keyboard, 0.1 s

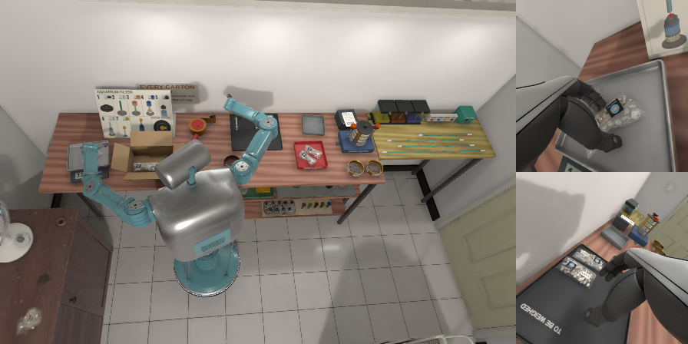R 82 1594 1275, -3 98 21, 99 0 14, 69, tips 15 5 125, 21 89 125, 4 89 125. L -800 1684 998, 0 100 0, 80 0 -60, 59, tips 15 -9 125, 21 -83 125, 4 -83 125. Base. Camera 1734, 8 87 49, 100 -10 0

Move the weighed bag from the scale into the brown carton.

-
